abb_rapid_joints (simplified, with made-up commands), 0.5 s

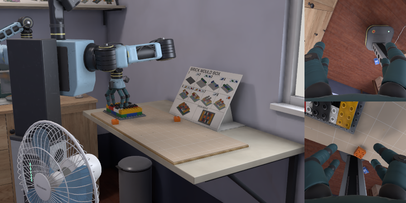R joints 98 41 -106 126 -93 77 5, 355 -103 109, 1 0 -100, -18 -98 -1, 68, tips 19 -42 131, 19 43 131, -19 42 131, -19 -43 131. L joints 96 104 -65 125 -72 115 -65, 286 420 298, 0 0 -100, 0 -100 0, 112, tips 19 66 131, 19 -66 131, -19 -66 131, -19 66 131. Torso joints 734. Base. Camera -1150 -1039 510, 88 43 -22, 44 -90 -1
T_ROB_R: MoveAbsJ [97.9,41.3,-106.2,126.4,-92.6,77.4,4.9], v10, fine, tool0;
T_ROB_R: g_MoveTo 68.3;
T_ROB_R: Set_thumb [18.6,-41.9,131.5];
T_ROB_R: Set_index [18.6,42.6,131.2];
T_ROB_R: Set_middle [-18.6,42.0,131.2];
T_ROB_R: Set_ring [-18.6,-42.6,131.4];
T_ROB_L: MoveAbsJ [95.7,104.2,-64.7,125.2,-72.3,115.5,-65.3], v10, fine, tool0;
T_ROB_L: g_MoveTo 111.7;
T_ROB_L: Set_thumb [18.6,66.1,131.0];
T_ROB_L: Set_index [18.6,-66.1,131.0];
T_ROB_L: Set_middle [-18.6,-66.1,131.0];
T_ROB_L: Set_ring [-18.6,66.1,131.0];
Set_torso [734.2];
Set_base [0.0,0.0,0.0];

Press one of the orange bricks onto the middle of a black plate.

T_ROB_R: MoveAbsJ [94.9,42.8,-111.3,133.3,-100.2,74.6,0.1], v150, fine, tool0;
T_ROB_R: g_MoveTo 28.1;
T_ROB_R: Set_thumb [18.6,-18.8,128.5];
T_ROB_R: Set_index [18.6,13.5,127.3];
T_ROB_R: Set_middle [-18.6,12.2,127.3];
T_ROB_R: Set_ring [-18.6,-13.3,127.4];
T_ROB_L: MoveAbsJ [95.7,104.1,-64.6,125.1,-72.2,115.7,-65.2], v10, fine, tool0;
Set_torso [733.2];
